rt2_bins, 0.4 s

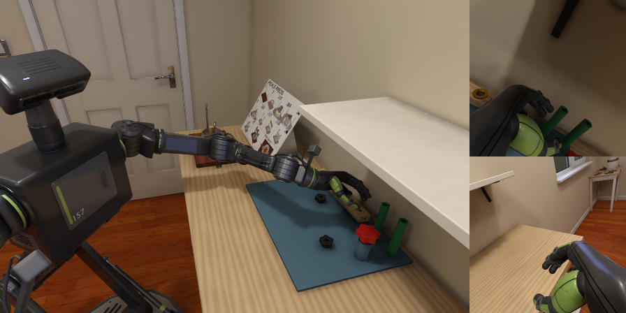R 504 -274 215, 45 63 -64, 81 -58 -1, 42, tips 15 18 124, 23 75 125, 6 76 125, -10 40 66, -22 39 59. L 752 310 139, 84 -34 -43, -37 -93 0, 42, tips 15 -18 125, 24 -75 126, 6 -76 125, -10 -41 66, -22 -39 59. Base. Camera 670 -388 637, -34 80 -50, 92 38 -1

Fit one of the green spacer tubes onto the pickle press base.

0 128 128 128 128 128 128 144 128 128 128 128 128 128 128 128 128 128 128 128 128 128 128 152 148 117 125 121 124 143 128 128 128 128 128 128 128 128 128 128 128 128 128 128 128 128 128 128
